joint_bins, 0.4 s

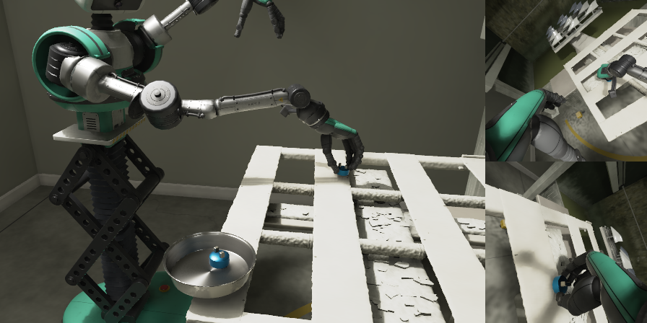R joints 72 16 -44 40 45 -55 -29, 743 -215 25, 22 -28 -94, 82 57 3, 25, tips 15 28 124, 21 71 126, 4 66 124, -12 64 122, -27 65 109. L joints 128 16 -90 80 89 -89 65, 497 -28 335, 0 0 -100, -100 0 0, 96, tips 15 12 123, 21 -106 124, 4 -106 125, -13 -107 122, -28 -104 102. Torso joints 341. Camera 655 -1212 431, -16 91 -38, 99 17 0

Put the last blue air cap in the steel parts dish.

137 153 126 161 140 101 137 24 128 129 128 128 125 128 128 127 128 128 126 128 128 128 128 128 127 128 127 128 128 128 255 128 128 128 128 128 128 128 128 128 128 128 128 128 128 128 128
